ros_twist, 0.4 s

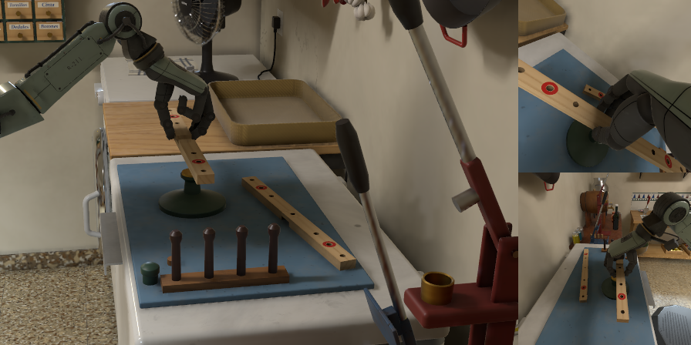R 578 284 160, 0 -2 -100, 97 24 0, 25, tips 20 30 148, 31 74 150, 9 75 150, -13 51 67. Base. Camera 758 -1337 681, -1 94 -35, 100 2 3

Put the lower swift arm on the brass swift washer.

twist: {linear: {x: 0.027, y: -0.002, z: -0.003}, angular: {x: -0.02, y: 0.00, z: 0.00}}
gripper: {position: 0.011}
thumb: {thumb_x: 0.000, thumb_y: 0.000, thumb_z: 0.000}
index: {index_x: 0.000, index_y: 0.000, index_z: 0.000}
middle: {middle_x: 0.000, middle_y: 0.000, middle_z: 0.000}
ring: {ring_x: 0.000, ring_y: 0.002, ring_z: 0.000}
cmd_vel: {linear: {x: 0.000, y: 0.000}, angular: {z: 0.000}}
